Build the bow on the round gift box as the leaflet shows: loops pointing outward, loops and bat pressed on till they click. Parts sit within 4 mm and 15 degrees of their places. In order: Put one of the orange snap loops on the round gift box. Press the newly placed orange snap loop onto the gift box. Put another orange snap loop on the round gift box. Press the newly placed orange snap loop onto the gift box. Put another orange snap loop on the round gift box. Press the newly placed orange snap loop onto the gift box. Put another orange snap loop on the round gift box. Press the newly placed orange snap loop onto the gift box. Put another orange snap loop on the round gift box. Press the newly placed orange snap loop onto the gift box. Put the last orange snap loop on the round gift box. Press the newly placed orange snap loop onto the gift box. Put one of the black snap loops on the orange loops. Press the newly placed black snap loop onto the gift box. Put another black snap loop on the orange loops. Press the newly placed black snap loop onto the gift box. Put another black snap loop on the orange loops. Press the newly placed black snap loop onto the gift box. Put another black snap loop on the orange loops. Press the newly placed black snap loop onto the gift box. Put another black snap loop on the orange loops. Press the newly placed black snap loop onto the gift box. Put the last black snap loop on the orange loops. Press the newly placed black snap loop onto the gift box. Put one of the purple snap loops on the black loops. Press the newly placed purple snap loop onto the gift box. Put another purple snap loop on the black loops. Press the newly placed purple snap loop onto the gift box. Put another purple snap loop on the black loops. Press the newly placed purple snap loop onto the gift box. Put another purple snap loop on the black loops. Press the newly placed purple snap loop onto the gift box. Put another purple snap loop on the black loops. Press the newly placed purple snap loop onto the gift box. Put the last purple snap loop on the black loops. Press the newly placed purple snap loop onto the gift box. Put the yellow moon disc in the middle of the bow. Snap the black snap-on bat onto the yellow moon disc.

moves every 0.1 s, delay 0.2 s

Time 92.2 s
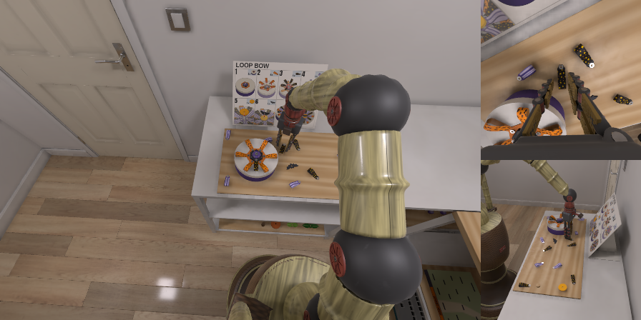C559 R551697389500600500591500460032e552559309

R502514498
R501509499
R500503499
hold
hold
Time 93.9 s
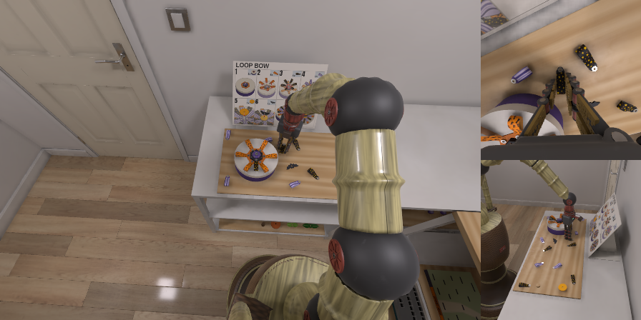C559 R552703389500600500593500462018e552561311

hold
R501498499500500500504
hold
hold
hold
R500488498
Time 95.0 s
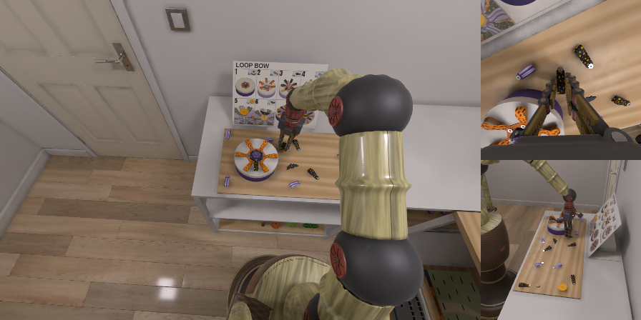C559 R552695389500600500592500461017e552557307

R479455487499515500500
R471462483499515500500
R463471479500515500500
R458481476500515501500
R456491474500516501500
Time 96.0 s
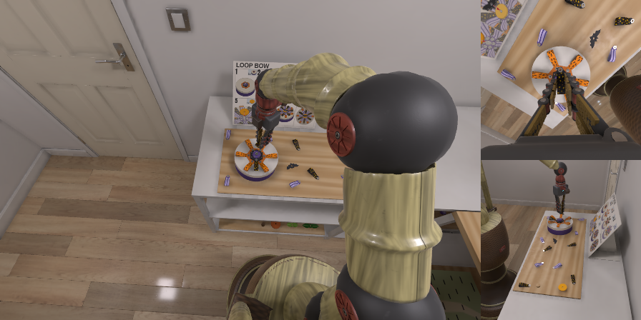C559 R521669373501600500562500421017e540541286

R482524488500509501500
R492520494500505501500
R498512498
R500506498
hold
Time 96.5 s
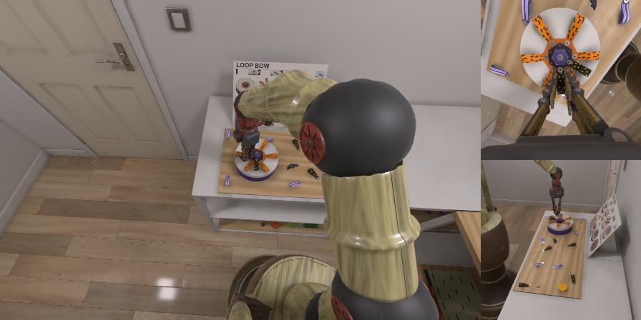C559 R508681365500600500545500411017e534544288

R501499498
R501498499
hold
hold
R501501499
R501505499
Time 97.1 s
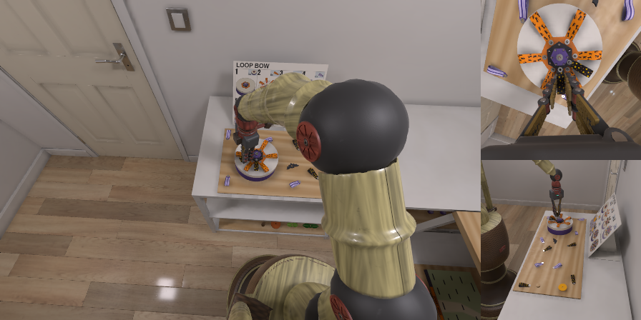C559 R508682365500600500545500411017e534544289

R501507499
R501507499500500500510
R501504499500500500508
Re497500507
hold
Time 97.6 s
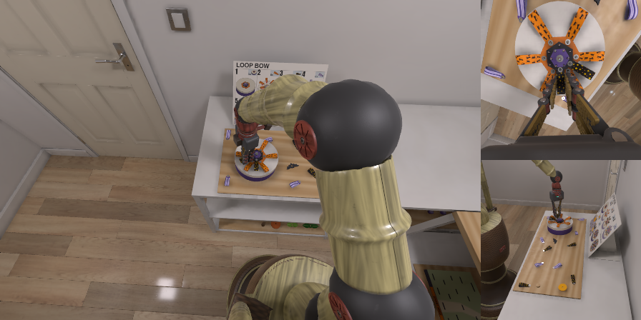C559 R508685365500600500545500411017e533546290

hold
hold
R501497498500500501500
R503489500497500506500
R505480501494500511475
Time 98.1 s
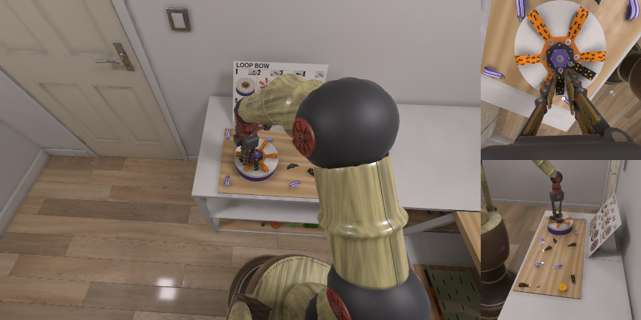C559 R508686365500600500546500411025e533546291

R506479502492500515500
R505486501492500517500
R504495501491500518500
R503500502491500518500
R503505501493500515500
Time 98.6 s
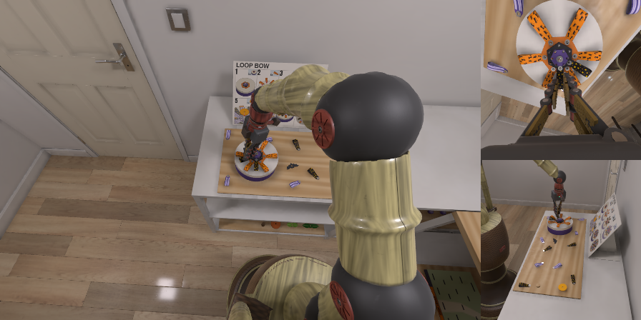C559 R510680366481598490545500411006e540545293

R503506500495500511500
hold
R501500498499500502500
hold
hold
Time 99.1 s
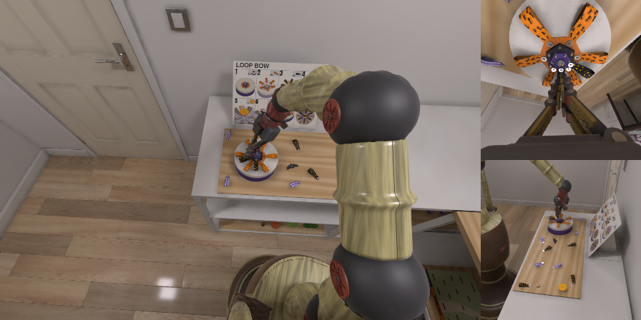C559 R511682366460589479545500411000e546551301

R500502499
R500506499
R500506498
R501504498
R501508496
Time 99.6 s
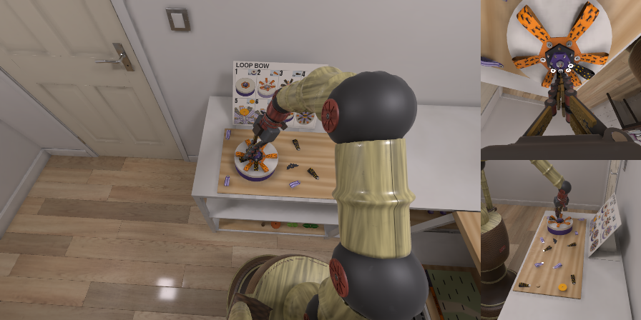C559 R510683367460589479545500411000e546552302

R501512495
R501512495
hold
hold
R500504497499500500532
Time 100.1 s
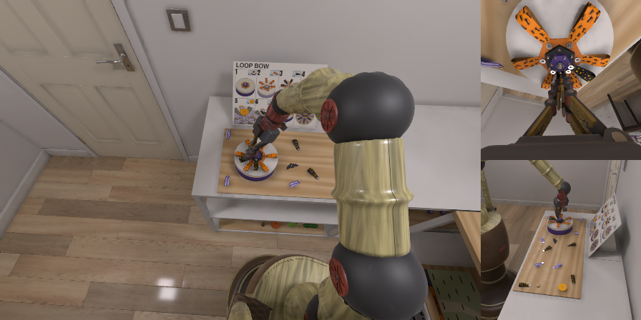C559 R511684368459589480545501411000e546552303

R501495499
R503480500
R509464501500501499500
R523460503501501497500
R537468506501502496500
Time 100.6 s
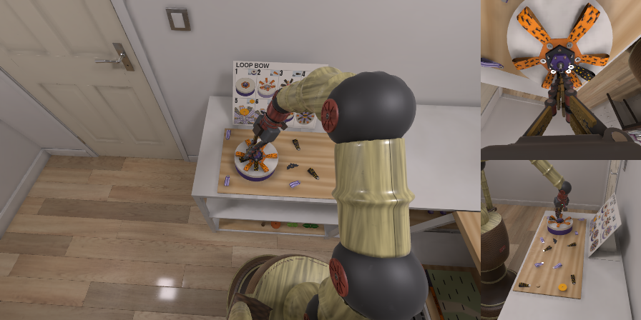C560 R511680367460589479545500411000e547549298

R548480511501503495500
R554489514501503495500
R556496514501503494500
R557499513501503494500
R556502513502503494500
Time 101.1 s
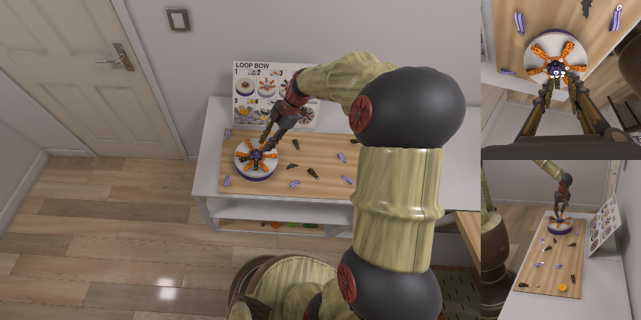C559 R532668373465592483541499409032e555546296

R557504513502503494500
R557506513502503494500
R557508513502503494500
R556508514502503494500
R556509513502503494500
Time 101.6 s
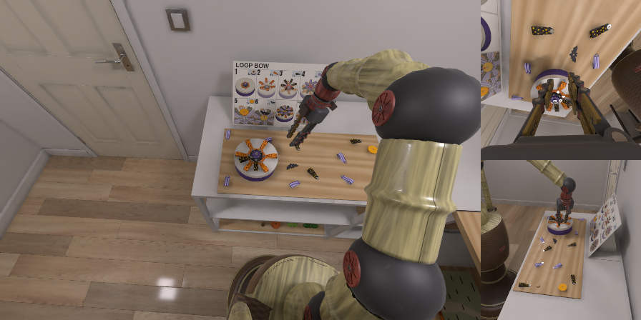C559 R558670379473595487537497407032e563549299

R556510513502503494500
R556511513502503494500
R556512514502503494500
R556513514503503494500
R555514513503503494500
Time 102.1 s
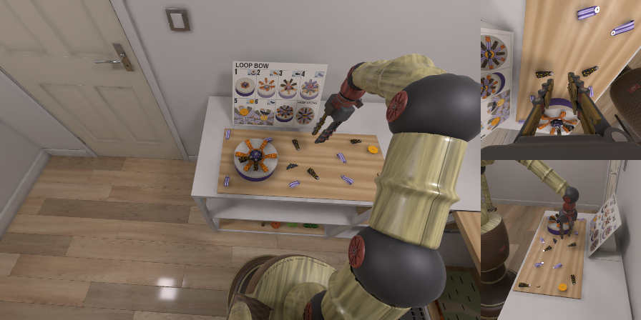C559 R586675386481598490531497405032e573555305

R555514513503503494500
R554515513503503494500
R555516513503503494500
R554518513503504494500
R552519513503504494500
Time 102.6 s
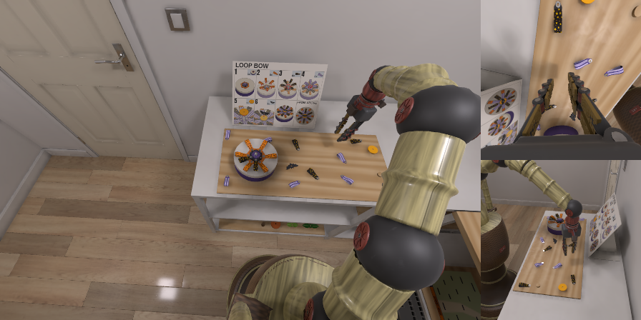C559 R617684394490599495526498403032e587568311

R546520511503503495500
R537519509502502495500
R523518505502502496500
R511515503
R503508500
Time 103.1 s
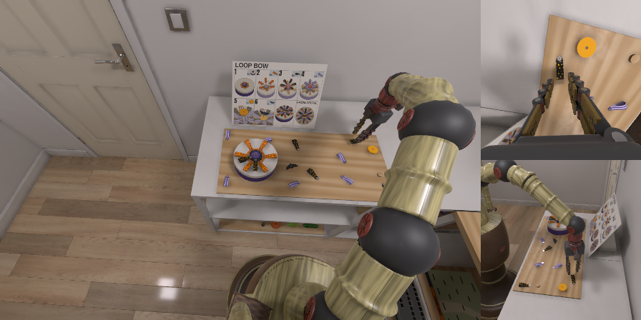C559 R639693400497600499521499402032e595578315

hold
R499499499
hold
hold
hold
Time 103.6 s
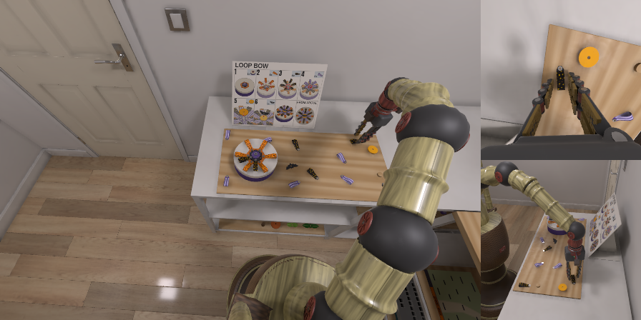C559 R642697401499600500520500402032e597581316

R499498499
R498498499
hold
hold
hold
R499505499
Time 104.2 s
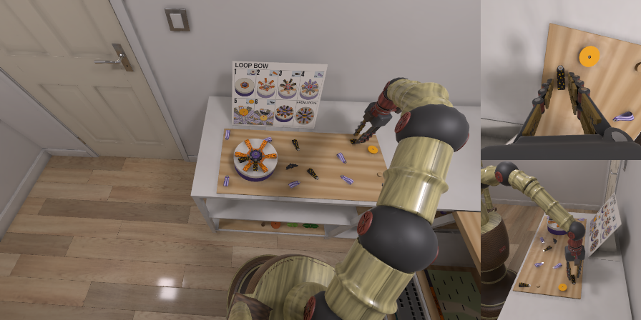C559 R641697401500600500520500402032e597581317

R499511499500499500500
R499514498
R499509499
R499504498
hold
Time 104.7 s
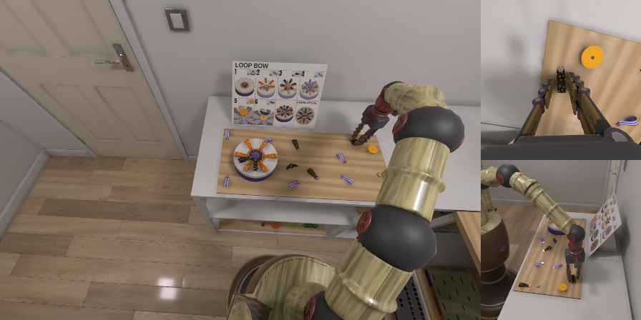C560 R641702401499600500521500402032e597583317

hold
R500498499500500499481
hold
hold
hold
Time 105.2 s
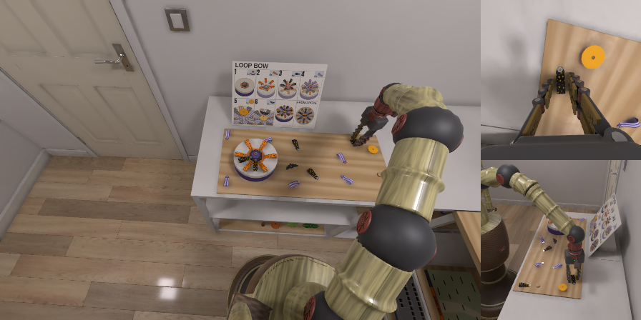C559 R641703401500600500520500402032e597584318

hold
hold
hold
hold
R500498499501500500492
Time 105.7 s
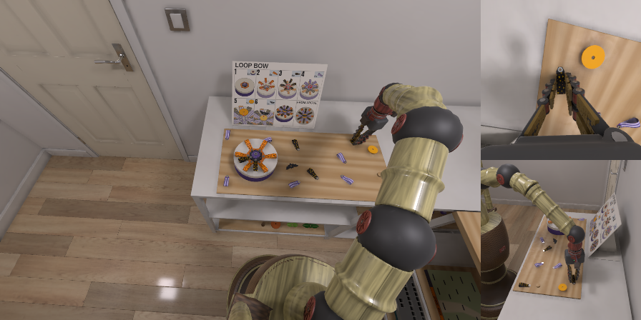C559 R641703401500600500520500402018e597584318

hold
hold
hold
hold
hold
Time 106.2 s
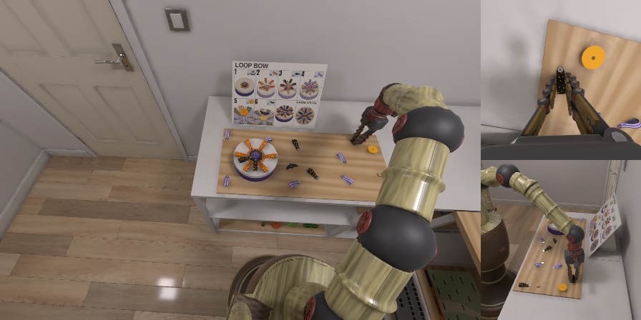C559 R641703401500600500521500402018e597584317

R499498499500500500504
hold
hold
hold
R498487499500500500504
R495476498500501500500
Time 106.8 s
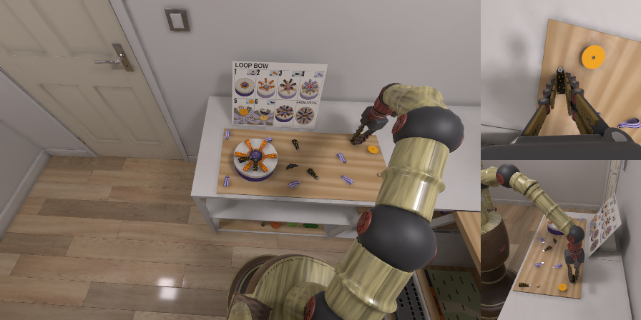C559 R641703401500600500520500402016e597584317

R486465497500504500500
R474463494500506501500
R462465493500507500500
R454470492499508500500
R450476491499508501500
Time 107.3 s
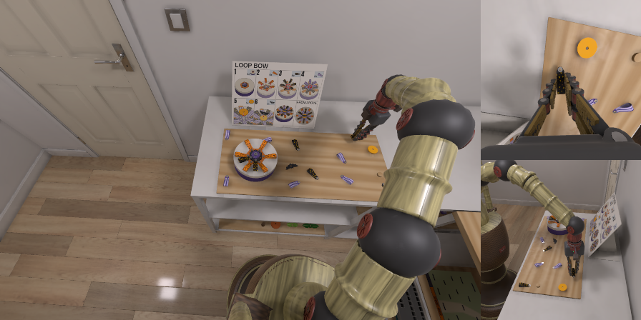C560 R636692400500600501516501401016e593575314

R450478491499508501500
R449481490500509501500
R448483490500509501500
R447485490500508501500
R447485490499508501500
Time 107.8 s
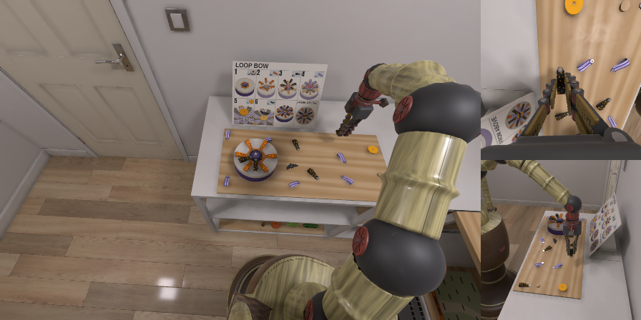C559 R611679396501600501501501400016e579560307

R447487490499508501500
R448489490500508501500
R448489490500508501500
R447489490500509501500
R447490490500509501500
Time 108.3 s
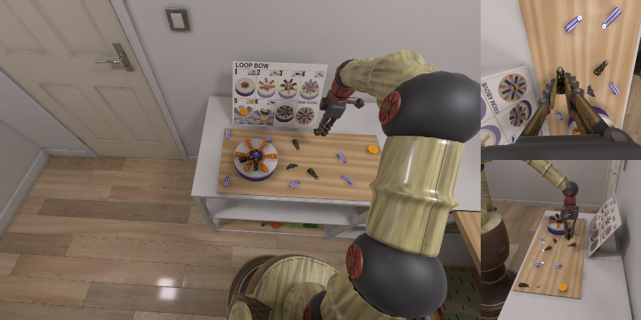C559 R584673391501600500487500401016e566551301

R447492489500508501500
R447493490500508501500
R446495489499508501500
R446495490499508501500
R446497490500508501500
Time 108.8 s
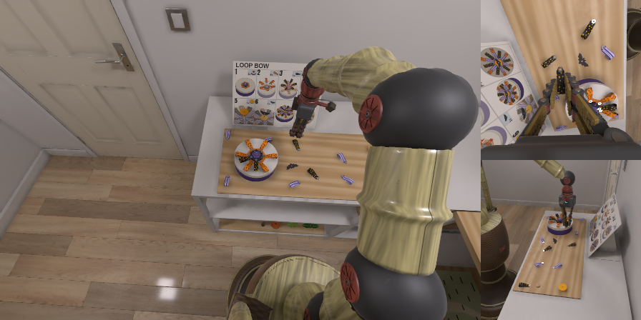C559 R554669386501600501470501405016e552545294

R447498490500508501500
R447500489500508501500
R447504490500509501500
R449509491500509501500
R456517492500508501500
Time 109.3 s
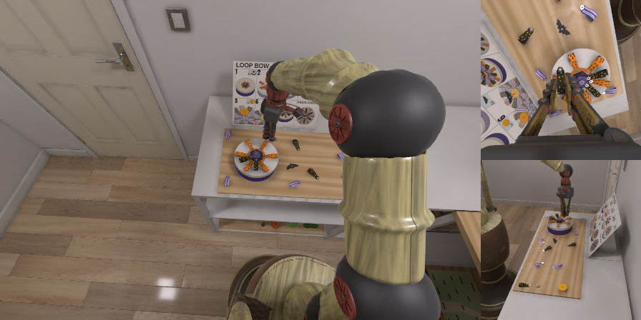C559 R526669381501600500456500410016e541545292

R465524493500506501500
R479526495500504501500
R492521497501503501500
R500512498
R501505498
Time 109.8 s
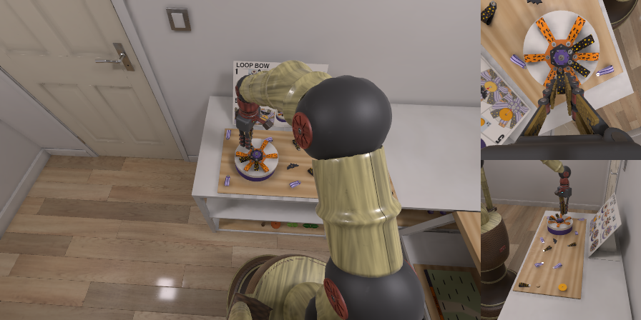C559 R509680378501600499446500416016e534549296

R501501499
hold
hold
hold
hold
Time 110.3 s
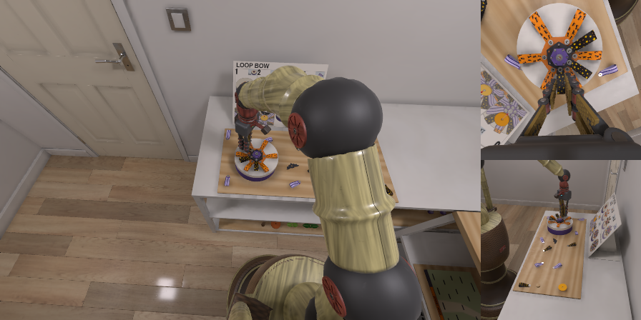C559 R508683378500600500446500416017e533550296

hold
R501497498
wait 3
R501502499
R501505499
R501507499
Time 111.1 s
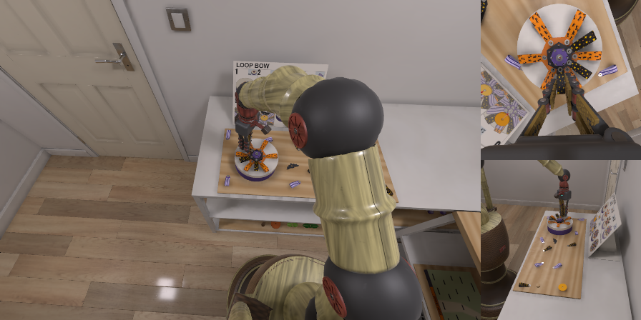C559 R509682378500600500446500416017e533550296

R501506499500500500510
R501504498500500500508
hold
hold
hold
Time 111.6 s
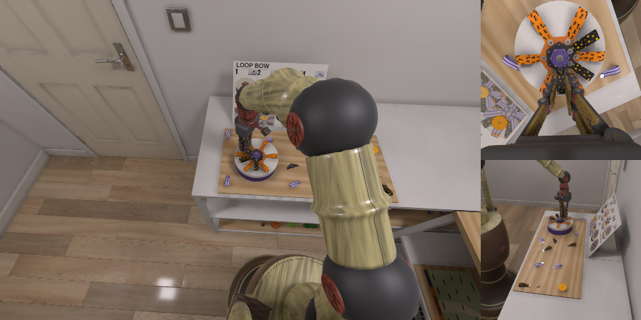C559 R509685378500600500446500416017e533551298

hold
R501497498501500501500
R503489498504500506500
R505480497507500511475
R506478496509500514500
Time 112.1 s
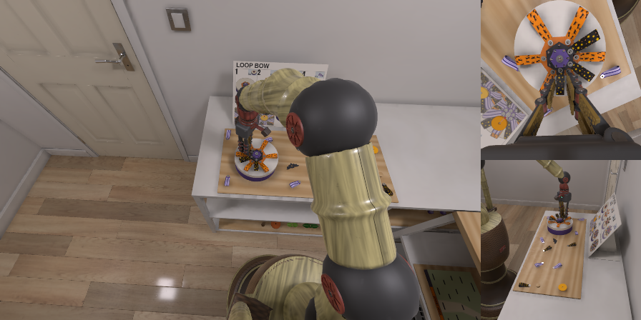C559 R509686378500600500446500416025e533551298

R505485496510499516500
R503495496511499517500
R504501498511500516500
R504505498509500513500
R503506498506500510500
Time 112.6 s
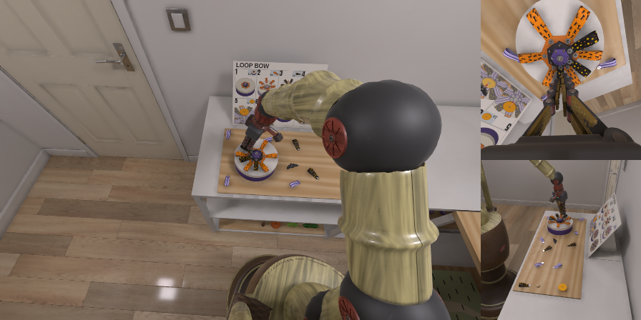C559 R511679377473595518446500416000e544544286

R502504498503500506500
Re500497508
hold
hold
hold
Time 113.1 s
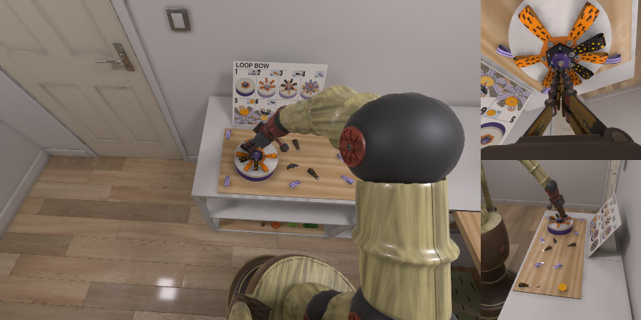C559 R512682377462589525446500416000e546545286

R500501498
R500505498
R501506498
R501505497
R502508495e499503508
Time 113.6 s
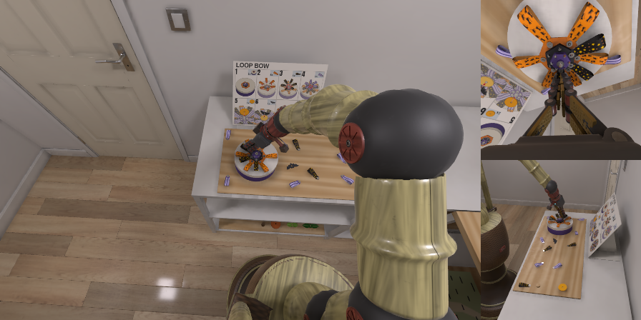C559 R511684377462589524446500416000e546546287

R502513493e499506509
R502514493e499507508
Re499508507
hold
hold
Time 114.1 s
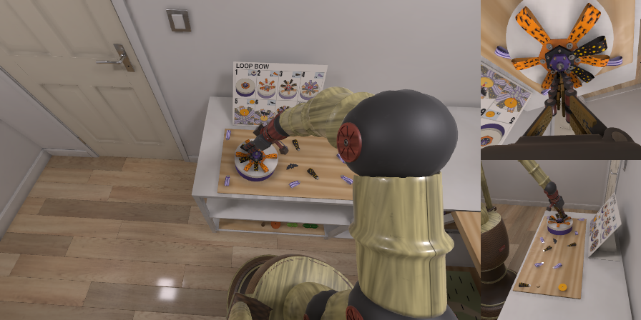C559 R512685377461589526446501416000e546547288

R501504497499500499532
R501494499
R502479499499500499500
R506463497498501499500
R519459492497503497500
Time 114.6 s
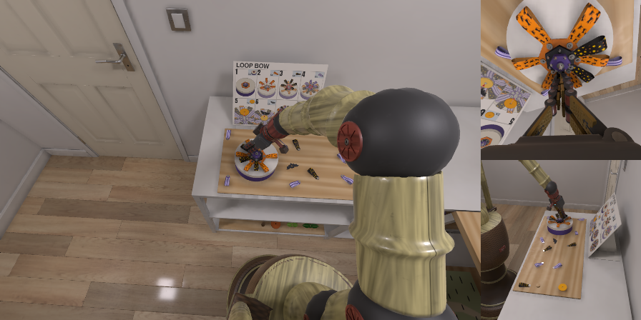C559 R512682376462589524446500416001e547545285

R534469488495504495500
R547485487494505494500
R553500486493505494500
R555511484492506493500
R555516484492506492500
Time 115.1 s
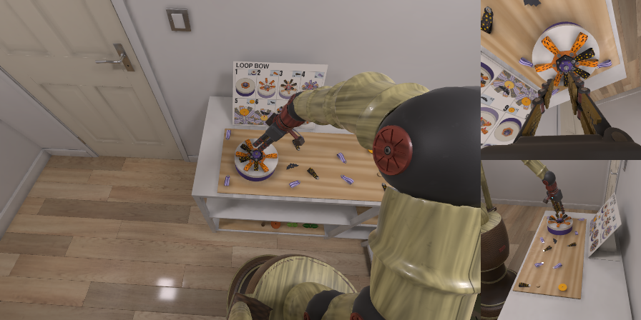C559 R526670373470593520441498420032e550538278

R554519484493506492500
R554521484494506492500
R553522484494506492500
R552524484494506492500
R552526485494506492500
